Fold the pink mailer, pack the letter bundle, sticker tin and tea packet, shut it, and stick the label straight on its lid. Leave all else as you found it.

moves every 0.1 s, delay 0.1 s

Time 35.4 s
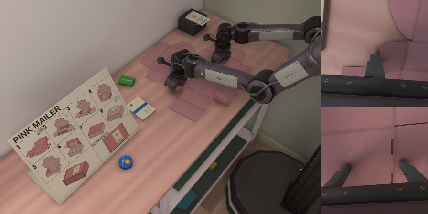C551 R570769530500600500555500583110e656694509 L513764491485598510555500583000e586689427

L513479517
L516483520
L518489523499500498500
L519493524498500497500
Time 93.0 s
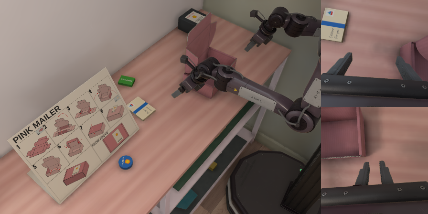C551 R601739535467592522555500583022e706695504 L519749479459585532562500578098e613699407

L443513485498504498500
L444511485499503499500
L449511485499503499500
L452510486498503499500
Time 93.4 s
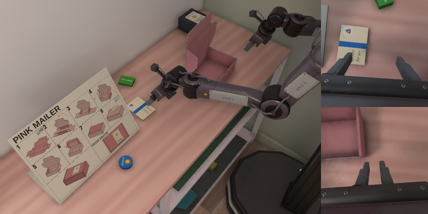C551 R600739535467592522556500583022e706695505 L492756473464587533567500574098e592694415

L466507490
L486503495e483488507
L500501498500500500500
hold
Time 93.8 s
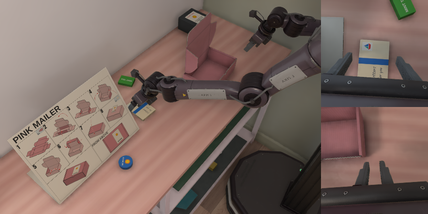C551 R600739535467592522556499583022e706695505 L477759469466588532569500572098e576685419

hold
hold
hold
L502498499
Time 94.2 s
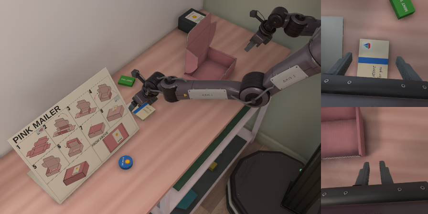C551 R601739535467592522556500583022e706695505 L478759469466588533569500572098e576685419

R502499499 L505496498
R502499498 L505497498
hold
hold
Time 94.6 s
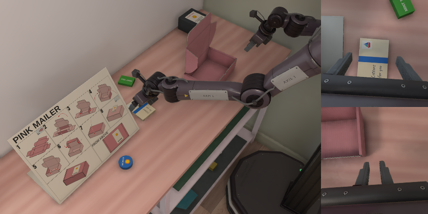C551 R601739535467592522556500583022e707695505 L478758469466588533569500573098e578686419

L501499500
hold
L500504500500500500497
L499514500499500500496
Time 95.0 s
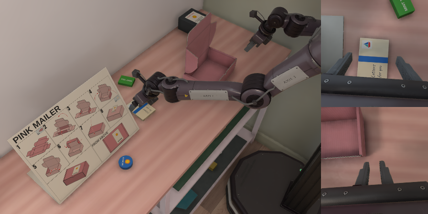C551 R601739535467592522556500583022e706695505 L478759469466588533569500572098e578686419

L498519500
L499518500500500500500
L501512500500500500497
hold
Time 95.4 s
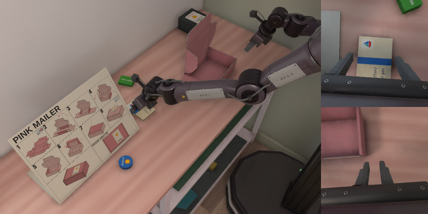C551 R601739535467592522556500583022e706695505 L477766469466588532569500572094e573682421

L503499500500500500497
hold
L502498500500500500497
hold
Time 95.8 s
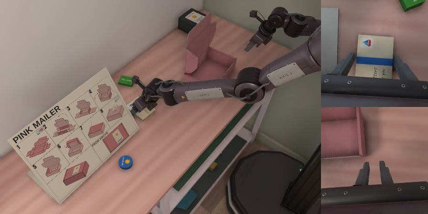C551 R601739535467592522556500583022e706695505 L477768469466589532569500572088e573682421

L501499500500500500497
hold
L502498500500500500497
hold
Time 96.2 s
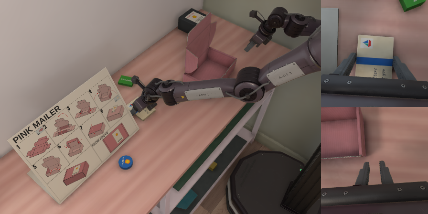C551 R601739535467592522556500583022e706695505 L477768469466589532569500572082e572681421

L502498500500500501497
hold
hold
L501499500500500500496
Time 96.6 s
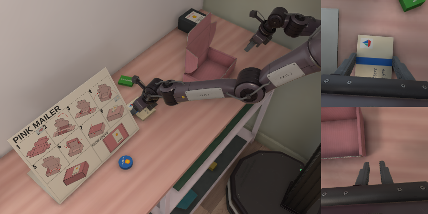C551 R601739535467592522556500583022e706695505 L477767469466588532569501572079e573682421

L501499499500500500509
hold
L502498500
L503495500
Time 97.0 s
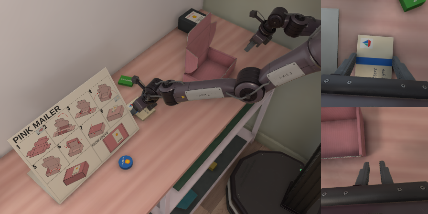C551 R601739535467592522556500583022e706695505 L477768469466588532569500572079e572682421

L508481501
L514466502
L529467503500499500500e531522485
L547478505500498500500e542524483
